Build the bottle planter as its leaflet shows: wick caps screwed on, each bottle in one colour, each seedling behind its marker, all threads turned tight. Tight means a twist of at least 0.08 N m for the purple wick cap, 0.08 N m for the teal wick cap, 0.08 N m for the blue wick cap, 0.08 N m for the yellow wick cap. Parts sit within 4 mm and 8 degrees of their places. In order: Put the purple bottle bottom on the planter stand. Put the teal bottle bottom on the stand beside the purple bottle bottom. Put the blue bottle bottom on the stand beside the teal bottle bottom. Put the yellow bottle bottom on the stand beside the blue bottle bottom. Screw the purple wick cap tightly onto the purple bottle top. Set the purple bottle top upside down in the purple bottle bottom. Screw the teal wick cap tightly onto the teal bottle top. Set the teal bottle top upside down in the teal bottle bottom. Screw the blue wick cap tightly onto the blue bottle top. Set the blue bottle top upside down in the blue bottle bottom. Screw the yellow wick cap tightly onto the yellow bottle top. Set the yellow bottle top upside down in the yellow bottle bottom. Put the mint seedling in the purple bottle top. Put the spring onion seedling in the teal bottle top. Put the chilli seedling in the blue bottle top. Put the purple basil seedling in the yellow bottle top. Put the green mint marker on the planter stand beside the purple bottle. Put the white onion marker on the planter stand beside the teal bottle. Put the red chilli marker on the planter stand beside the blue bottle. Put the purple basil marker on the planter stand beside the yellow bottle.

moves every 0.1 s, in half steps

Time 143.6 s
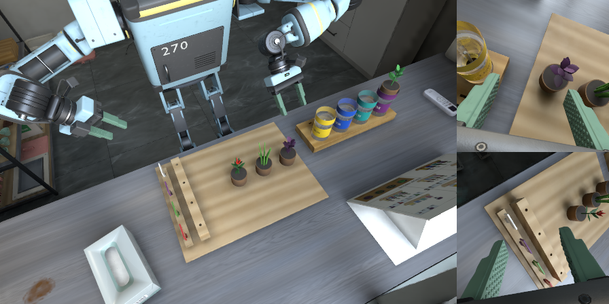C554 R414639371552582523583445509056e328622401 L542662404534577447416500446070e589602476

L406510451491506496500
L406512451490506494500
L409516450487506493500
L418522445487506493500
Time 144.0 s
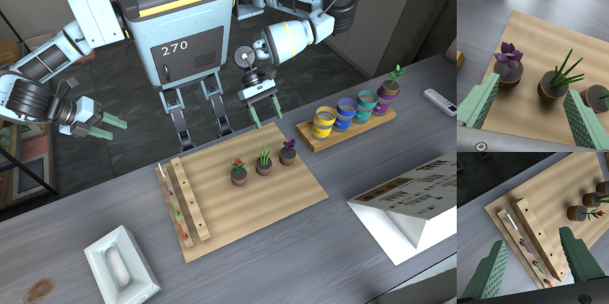C554 R414639371552582523583445509056e328622401 L522666393535571439413500450070e576606450

L430528446490506494500
L459528456494504496500
L485524467495502498500
L498516483
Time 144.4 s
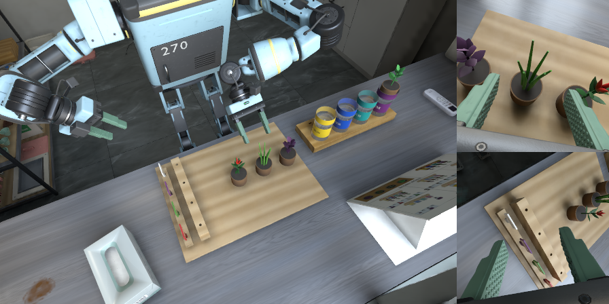C554 R414639371552582523583445509056e328622401 L514671384536567435412500452070e566611440

hold
hold
L505518493
L510538484e497512499
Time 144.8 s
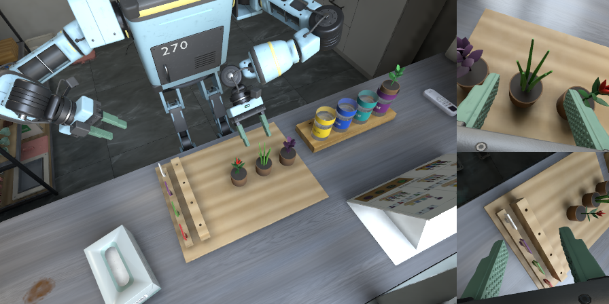C554 R414639371552582523583444509056e328622401 L515674383536567435412500452070e566613440

L513560478
L518574473
L516570474
L513558478500500500497
